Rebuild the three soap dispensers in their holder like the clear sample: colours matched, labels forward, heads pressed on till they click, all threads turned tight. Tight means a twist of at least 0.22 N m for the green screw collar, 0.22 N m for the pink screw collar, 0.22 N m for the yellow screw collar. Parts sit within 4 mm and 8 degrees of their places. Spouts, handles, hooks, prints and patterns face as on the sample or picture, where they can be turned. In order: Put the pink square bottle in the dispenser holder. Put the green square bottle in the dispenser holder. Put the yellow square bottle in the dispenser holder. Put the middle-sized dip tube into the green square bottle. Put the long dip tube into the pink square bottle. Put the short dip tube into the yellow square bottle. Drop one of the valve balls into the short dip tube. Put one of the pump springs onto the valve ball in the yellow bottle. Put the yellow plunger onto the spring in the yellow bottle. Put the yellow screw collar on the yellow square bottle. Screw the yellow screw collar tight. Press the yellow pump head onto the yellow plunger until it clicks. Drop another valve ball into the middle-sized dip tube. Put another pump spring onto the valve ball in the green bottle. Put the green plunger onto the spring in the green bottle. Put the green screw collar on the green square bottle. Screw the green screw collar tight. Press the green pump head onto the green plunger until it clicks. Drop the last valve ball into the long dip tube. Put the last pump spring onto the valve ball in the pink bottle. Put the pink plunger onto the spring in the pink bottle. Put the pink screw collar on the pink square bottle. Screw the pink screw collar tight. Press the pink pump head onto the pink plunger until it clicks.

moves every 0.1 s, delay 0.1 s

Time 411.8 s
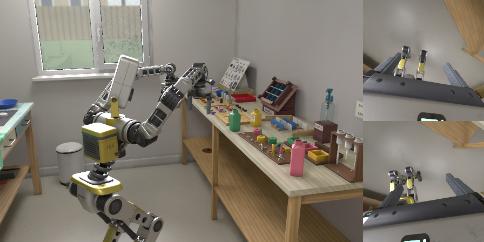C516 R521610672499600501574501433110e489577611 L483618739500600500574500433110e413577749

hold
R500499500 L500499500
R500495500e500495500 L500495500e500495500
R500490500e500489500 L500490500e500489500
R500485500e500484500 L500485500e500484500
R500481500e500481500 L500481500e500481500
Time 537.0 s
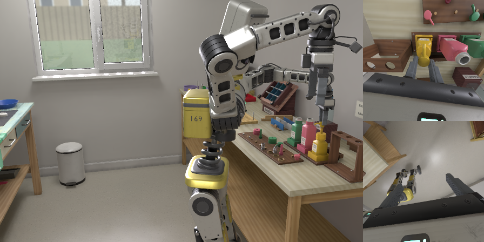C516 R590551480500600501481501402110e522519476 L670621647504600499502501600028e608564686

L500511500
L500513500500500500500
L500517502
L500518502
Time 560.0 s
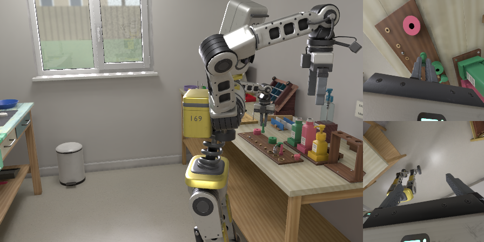C516 R590551481500600501481501402110e522519476 L619644723500600500591500458011e548580708

L531467481500500500497
L532469480500500500497
L533470479500500500497
L534471479500500500497
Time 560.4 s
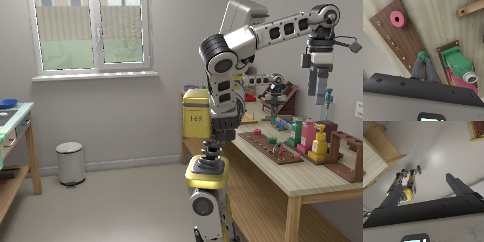C516 R590551481500600501481501402110e522519476 L632630715500600500591500458011e558577708

L535472479500500500497
L536473479500500500497
L536476478500500500497
L535479478500500500497
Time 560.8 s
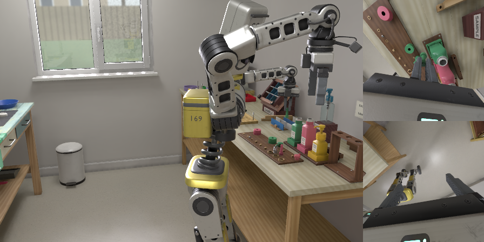C516 R590551481500600501481501402110e522519476 L647618706500600500591500458011e574573706

L530485481500500500497
L522493487500500500497e520492490
L513499493500500500497e511494494
L505500497500500499497
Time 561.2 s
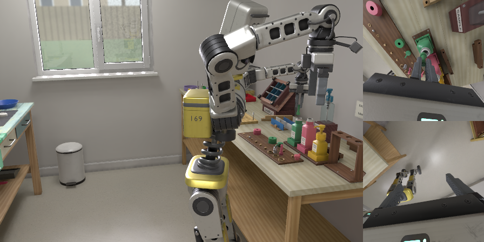C516 R590551480500600501481501402110e522519476 L659613698500600500591500458011e587570701

L501501500500500499497
L500500501500500500497
L500500500500500500497
L500500499500500500497
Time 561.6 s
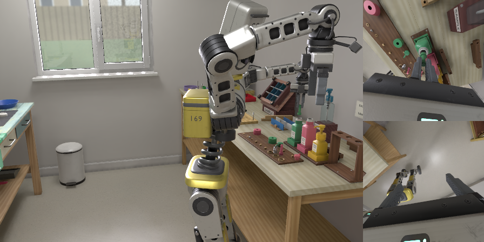C516 R590551481500600501481501402110e522519476 L659613698500600500591500458011e588569700

L499500500500500500497
L499500501500500500497
L500500500500500500497
L500500500500500500497
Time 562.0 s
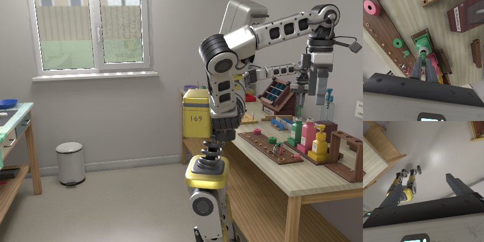C516 R590551481500600501481501402110e522519476 L659613698500600500591500458011e588569701

L500500500500500500497
L500504500500500500497
L501511500500500500497
L501516500500500500497
L500516500500500500497
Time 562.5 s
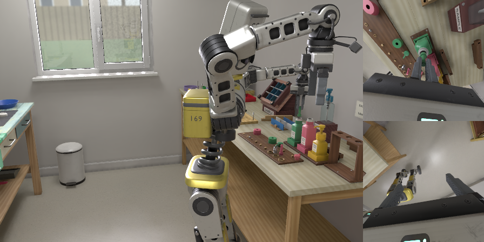C516 R590551480500600501481501402110e522519476 L659616698500600500591500458011e588569701

L499515500500500500497
L500515500500500500497
L500517500500500500497
L500517500500500500497
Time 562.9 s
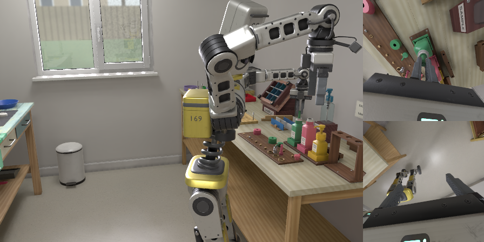C516 R590551480500600501481501402110e522519476 L659622698500600500591500458011e587571701

L500510500500500500497
L500504501
L500501501499500501500
hold
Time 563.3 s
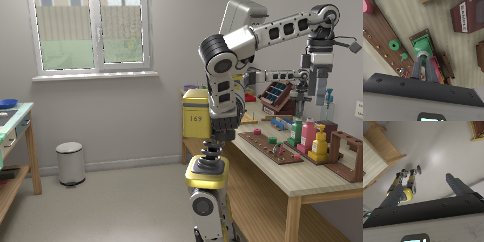C516 R590551480500600501481501402110e522519476 L659623698500600500591500458011e587571701

hold
hold
hold
L500501500500500500540
L500501500500500500540
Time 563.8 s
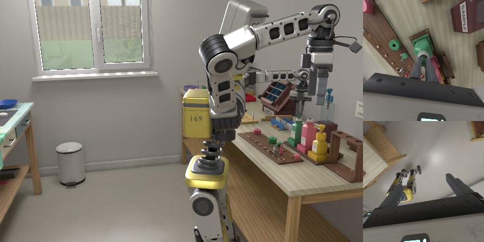C516 R590551480500600501481501402110e522519476 L659623698500600500591500458011e587571701

L500501500500500500540
L500500500500500500512
L500499500
hold
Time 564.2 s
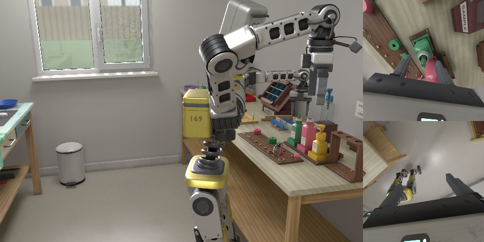C516 R590551480500600501481501402110e522519476 L659623698500600500591500458062e587571701

L500495500
L500487500
L496486495500497500500
L488494487500491500500
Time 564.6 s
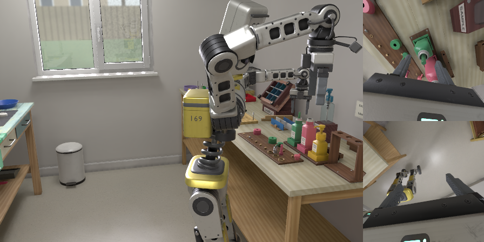C516 R590551481500600501481501402110e522519476 L659620698500600500591500458062e587571701

L479508481500484500500
L469521477500477500500
L464530480500473500500
L462536489500472501500
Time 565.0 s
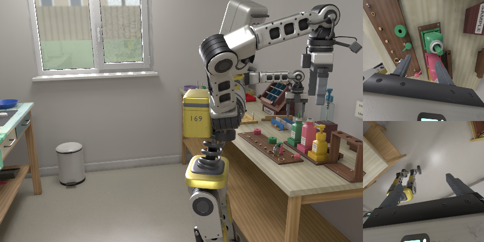C516 R590551480500600501481501402110e522519476 L649625689501600500599499484062e580573704

L464539501499472501500
L468540514499472500500
L473538525499472500500e471507503
L477535533500472500500e477507501
